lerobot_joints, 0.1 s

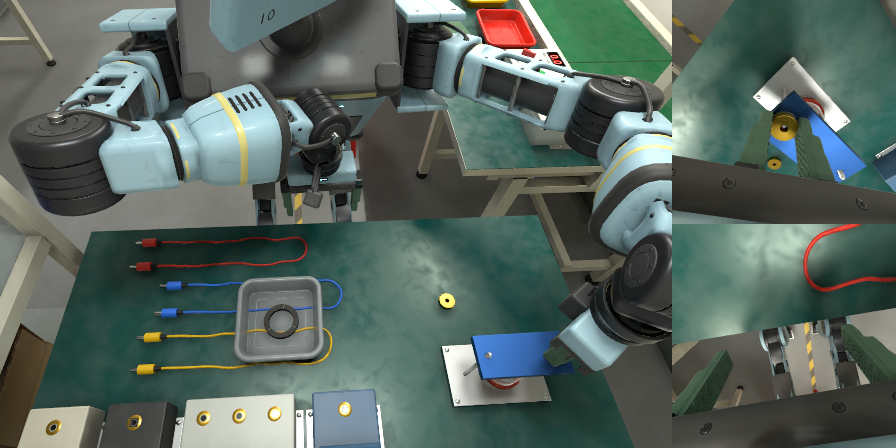R joints 144 6 -93 122 105 -79 115, 305 34 47, 0 1 -100, 0 -100 -1, 110. L joints 140 40 -91 69 98 -102 -121, 628 322 129, 0 0 -100, 50 -87 0, 24. Torso joints 265. Base. Camera 740 -3 644, -55 8 -83, 11 99 2
{"right_j1.pos": 144.2, "right_j2.pos": 5.8, "right_j3.pos": -93.4, "right_j4.pos": 122.3, "right_j5.pos": 105.0, "right_j6.pos": -78.6, "right_j7.pos": 114.6, "right_grip.pos": 100, "left_j1.pos": 140.5, "left_j2.pos": 40.3, "left_j3.pos": -91.2, "left_j4.pos": 69.1, "left_j5.pos": 97.8, "left_j6.pos": -101.7, "left_j7.pos": -120.7, "left_grip.pos": 22, "t1.pos": 265.5, "forward.pos": 0.0, "left.pos": 0.0, "turn_left.pos": 0.0}

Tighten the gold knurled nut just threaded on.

{"right_j1.pos": 144.4, "right_j2.pos": 5.9, "right_j3.pos": -93.3, "right_j4.pos": 122.3, "right_j5.pos": 105.2, "right_j6.pos": -78.7, "right_j7.pos": 114.6, "right_grip.pos": 100, "left_j1.pos": 139.8, "left_j2.pos": 40.4, "left_j3.pos": -89.5, "left_j4.pos": 69.3, "left_j5.pos": 97.0, "left_j6.pos": -102.6, "left_j7.pos": -148.5, "left_grip.pos": 35, "t1.pos": 264.4, "forward.pos": 0.0, "left.pos": 0.0, "turn_left.pos": 0.0}
